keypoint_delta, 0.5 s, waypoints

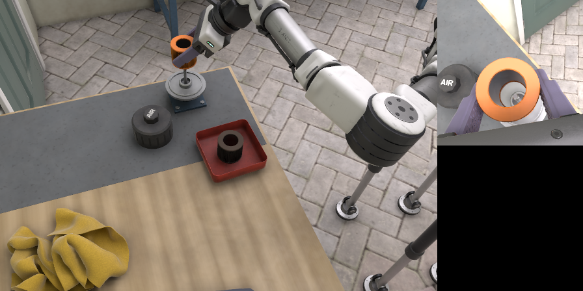R -67 620 723, -68 73 10, 14 0 99, 57. Camera 1575, 2 80 60, 100 -3 0

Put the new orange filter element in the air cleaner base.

R500524501502500509499500489
